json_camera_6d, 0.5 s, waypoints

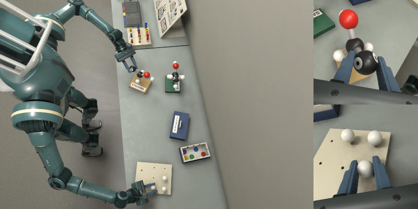R -17 450 1171, 72 0 69, 32 89 -33, 25. L -142 -212 1290, 42 82 39, -80 54 -27, 37. Base. Camera 1292, 6 -37 -93
{"right": {"position": [-0.017, 0.450, 1.171], "rotation": [0.614, -0.458, -0.643, 0.319, 0.889, -0.329], "gripper": 0.025}, "left": {"position": [-0.142, -0.212, 1.290], "rotation": [0.428, 0.202, -0.881, -0.802, 0.535, -0.266], "gripper": 0.037}, "base": [0.000, 0.000, 0.000]}

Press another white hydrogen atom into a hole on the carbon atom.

{"right": {"position": [-0.015, 0.443, 1.155], "rotation": [0.613, -0.458, -0.643, 0.320, 0.889, -0.329], "gripper": 0.024}, "left": {"position": [-0.143, -0.209, 1.288], "rotation": [0.462, 0.178, -0.869, -0.760, 0.585, -0.284], "gripper": 0.000}, "base": [0.000, 0.000, 0.000]}
